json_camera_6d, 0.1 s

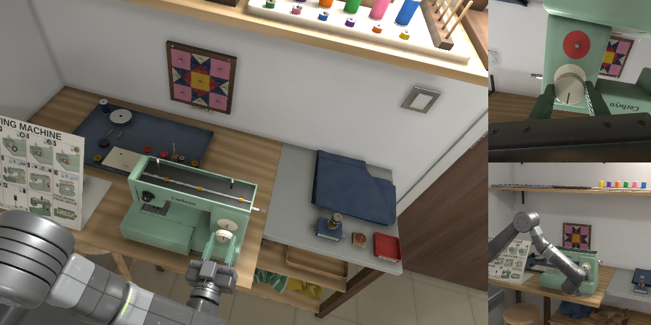R -53 196 761, 23 -74 63, -96 -8 26, 44. Base. Camera 892, 12 -63 -77
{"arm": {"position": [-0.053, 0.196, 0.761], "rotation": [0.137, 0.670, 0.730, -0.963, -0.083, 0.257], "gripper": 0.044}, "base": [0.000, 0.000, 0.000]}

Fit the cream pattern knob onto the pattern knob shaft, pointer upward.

{"arm": {"position": [-0.052, 0.192, 0.765], "rotation": [0.145, 0.670, 0.728, -0.962, -0.077, 0.263], "gripper": 0.034}, "base": [0.000, 0.000, 0.000]}
